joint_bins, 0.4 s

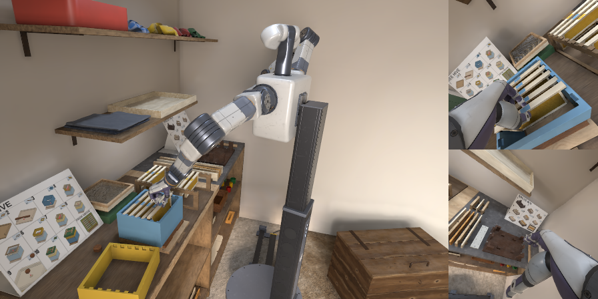R joints 1 140 -38 123 -28 7 155, 412 -470 462, 0 0 -100, 100 0 0, 96, tips 15 -12 123, 21 106 124, 4 106 125, -13 107 122, -28 104 102. L joints -11 85 -39 115 5 -37 92, 377 445 169, 0 1 -100, -97 -25 0, 2, tips 16 -35 125, 16 -59 126, 6 -45 65, -10 -43 57, -22 -41 52. Torso joints 926. Base. Camera -354 1207 835, 46 -81 -36, -86 -51 5

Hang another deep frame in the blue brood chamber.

128 128 128 128 128 128 128 255 128 128 128 128 128 128 128 128 128 128 128 128 128 128 128 128 125 128 124 128 131 126 0 128 128 128 128 128 128 128 128 128 128 128 128 128 128 128 128 128 128 128
